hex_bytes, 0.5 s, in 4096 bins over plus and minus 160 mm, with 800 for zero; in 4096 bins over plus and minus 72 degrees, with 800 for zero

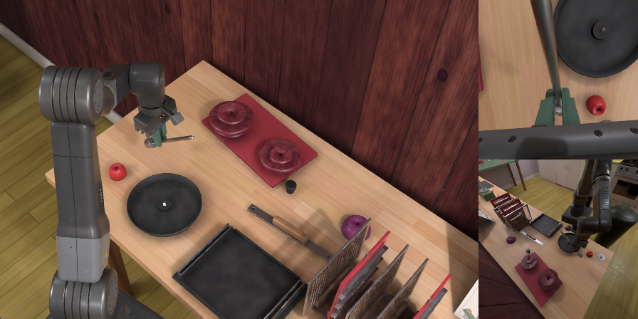R -206 1287 1063, 3 100 -2, -61 0 -79, 9. Base. Camera 1420, 0 79 61, 100 0 0

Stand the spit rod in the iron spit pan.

9BAA1B7C480FA3B7B2FFF800800800
